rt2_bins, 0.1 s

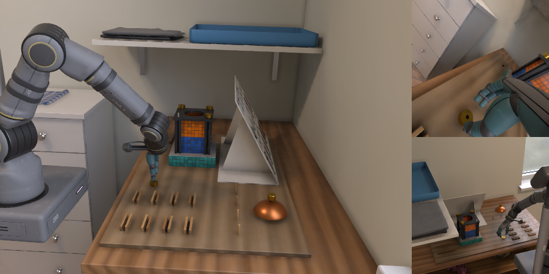R 383 177 851, 0 0 -100, -16 99 0, 35, tips 13 15 104, 20 63 105, 6 63 105. Base. Camera 600 -832 1344, -6 94 -34, 100 7 3

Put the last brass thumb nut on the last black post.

0 128 127 122 128 128 128 143 128 128 128 128 128 128 128 128 128 128 128 128
